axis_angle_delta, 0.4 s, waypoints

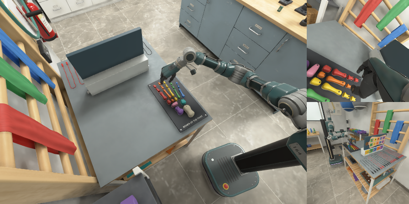R 423 -615 913, 16 -4 -99, 99 6 16, 25, tips 15 19 124, 15 74 126, 7 44 74, -10 40 66, -22 39 60. Base. Camera 666 -88 1692, -13 -46 -88, -95 31 -2

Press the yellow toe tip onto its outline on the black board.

position: -3.7 2.1 -0.1; rotation: -0.19 -0.35 0.92 12.3; gripper: 2.5; thumb: 0.0 0.0 0.0; index: 0.0 0.0 0.0; middle: 0.0 0.0 0.0; ring: 0.0 0.0 0.0; little: 0.1 0.0 -0.1
base: 0.0 0.0 0.0
